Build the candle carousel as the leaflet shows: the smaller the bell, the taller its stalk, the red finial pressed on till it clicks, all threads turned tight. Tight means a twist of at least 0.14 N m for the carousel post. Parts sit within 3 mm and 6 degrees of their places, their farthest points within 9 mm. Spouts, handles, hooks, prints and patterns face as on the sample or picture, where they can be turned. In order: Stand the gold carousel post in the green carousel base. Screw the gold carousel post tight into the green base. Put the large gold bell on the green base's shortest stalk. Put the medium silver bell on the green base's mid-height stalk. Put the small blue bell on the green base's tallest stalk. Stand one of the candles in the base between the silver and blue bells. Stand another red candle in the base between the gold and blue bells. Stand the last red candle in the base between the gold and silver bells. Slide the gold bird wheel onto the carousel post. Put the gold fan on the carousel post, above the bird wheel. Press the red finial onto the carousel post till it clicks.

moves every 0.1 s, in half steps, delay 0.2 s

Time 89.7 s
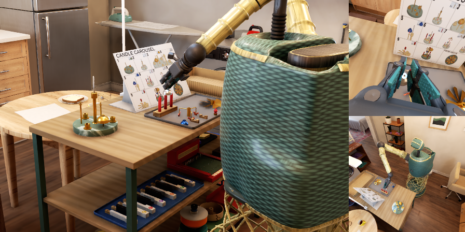C519 R488635746446568550567499574014e611520740

R413468446500488500500
R411472452499488502500
R411476460499488502500
R407482467500488500500e429494473
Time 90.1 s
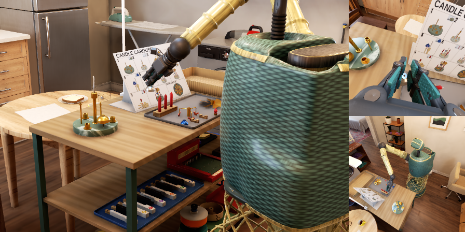C519 R469629735442568545561499579014e595516734

R403488474502488501500e425500472
R400492478501488502500e426508476
R401496482499488502500
R407502484500488500500
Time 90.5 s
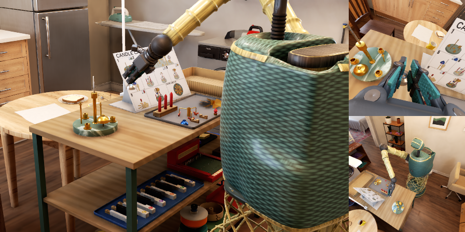C519 R448626729438568540554499584014e578515728

R414510481500488500500
R426520476499488502500
R440528476499488502500
R460528479501490502500
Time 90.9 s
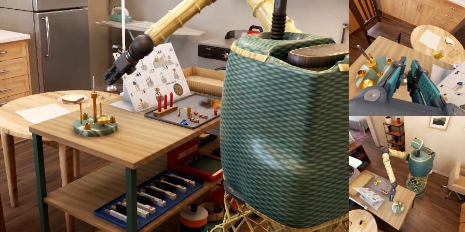C519 R429628724435568534546499589014e564520724

R473524485502494501500
R484516490500496500500
R491510494
hold
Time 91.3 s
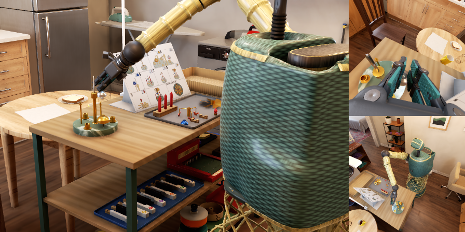C519 R422633721433568531541499591014e557525724

hold
hold
hold
R500502500
R500506500
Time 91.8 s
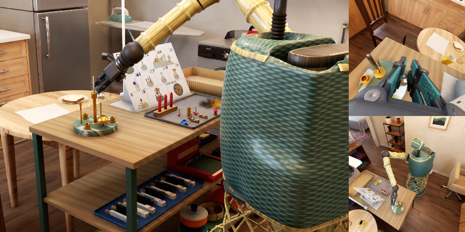C519 R421634720433568530541499591014e557525724

R500514500
R500522500
R500528500
R500530500e491520510
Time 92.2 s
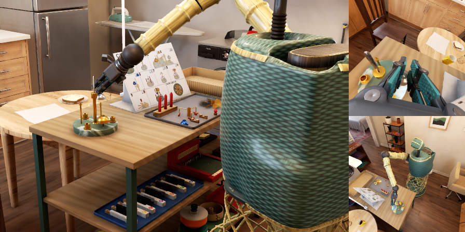C519 R421637721433568530541499591014e556528725

R500530500e491520510
R501528498e493522511
R501524498e494520509
R500518500e496514507
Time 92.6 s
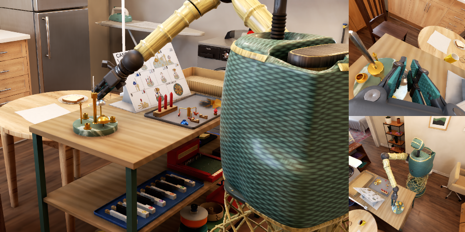C519 R421643720433568531541499591014e554532728

R500510500e497508503
R501506498e499504502
R501504498e499502502
Re499502502
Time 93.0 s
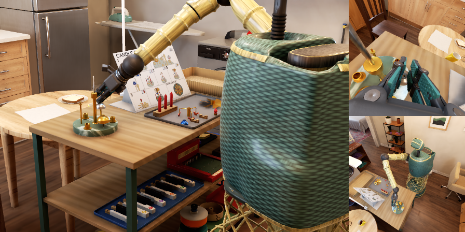C519 R421646720433568530541499591014e553535729

hold
hold
R500500500500500500515
hold
hold
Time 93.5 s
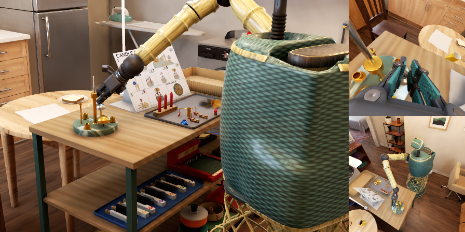C519 R421647720433568530541499591014e553535729

hold
hold
hold
R504498499
R511496499500502500500
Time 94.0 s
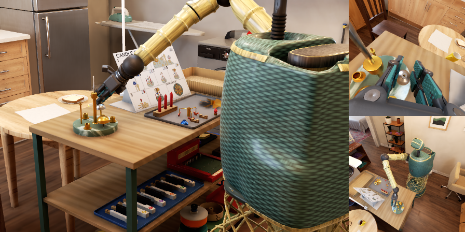C519 R421647721433568530541500591029e553535729

R525490498500508500500
R542486499500514500500
R563482498500522500500e529470499
R579482498500528500500e532464496
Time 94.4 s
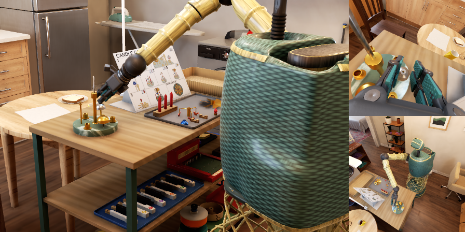C519 R427645720435568534546500589029e556533730

R589486499500530500500e534466497
R596492498499532498500
R599498499499534498500
R599502499499534498500
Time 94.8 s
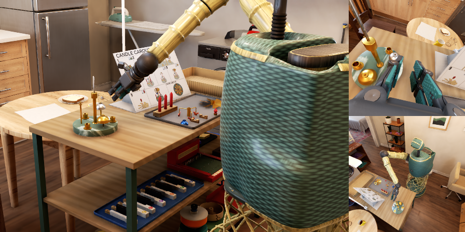C519 R446642720444568547564500577029e564526729

R600506497499534498500
R600506497501536498500
R600508497501536498500
R600512497499534498500
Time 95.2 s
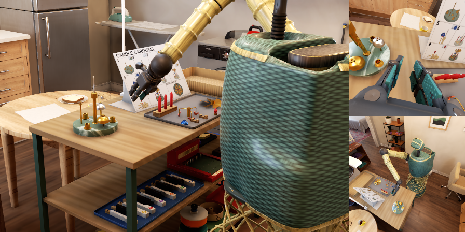C519 R467642719457569559581501558029e570522729

R599518499499534498500e511490497
R598524499499536498500
R592526497499536498500
R587530498501534498500
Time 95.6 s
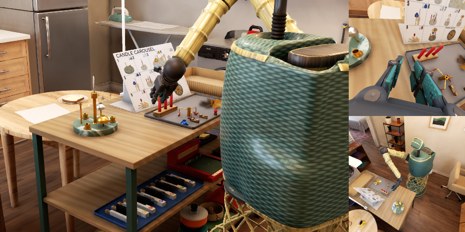C519 R489646719473569567593501536029e573520729

R583528499501534498500
R573522497499532498500
R557516496499526498500
R542514499501520498500
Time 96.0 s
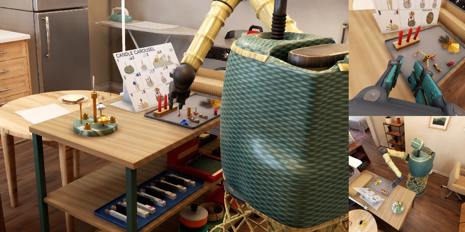C519 R507651718490570571599501513029e574522731

R525510500501514498500
R513504499501508498500
hold
hold
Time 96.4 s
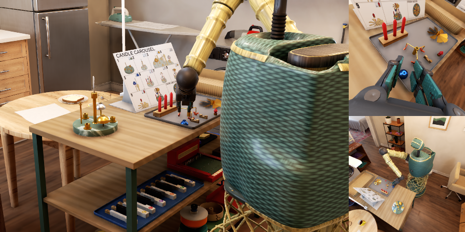C519 R513653718498570571600500502029e573523732

hold
R499506502
R499512504
R500520508
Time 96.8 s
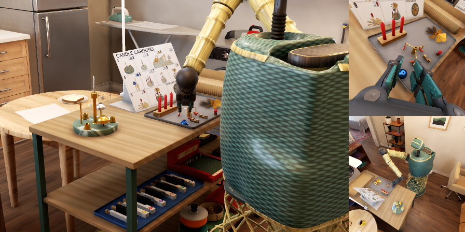C519 R513654718499570571600500502029e572523732

R501528513
R500532515
R499532512
R499528510
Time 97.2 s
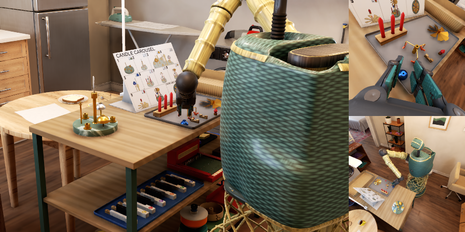C519 R513660721499570571600500502029e570527734

R500522508
R500514506498500501500
R499508504
R499504502500500500500
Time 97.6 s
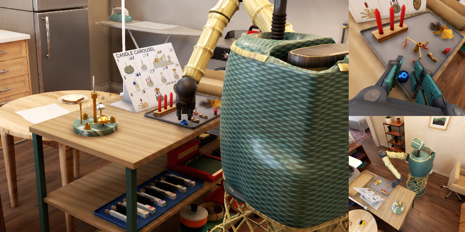C519 R513665723499570571600500502029e569531736

hold
hold
hold
R500500500500500500471
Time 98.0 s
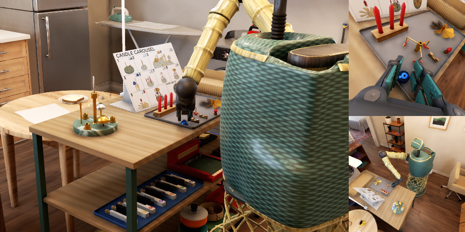C519 R513665723499570571600500502029e569532736

hold
hold
hold
hold
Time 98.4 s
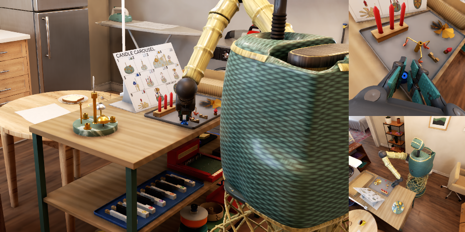C519 R513665723499570571600500502014e569532736

hold
R501496498
R501492498
R498480499
R494468498
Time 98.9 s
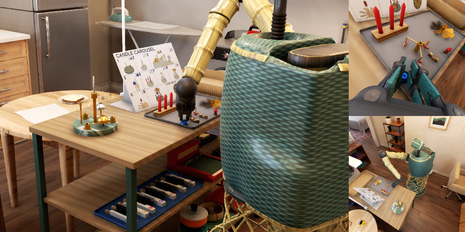C519 R513664723499570571600500502014e569531736

R485450494500496500500
R474434489500494500500
R462420486500492500500
R453414483500490500500
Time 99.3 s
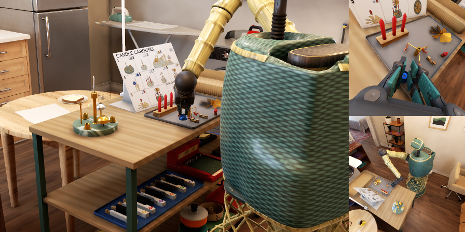C519 R510654722497570571600500504013e574524733

R446412484500488500500
R443412481500488500500
R439416480500488500500
R433424478502488501500
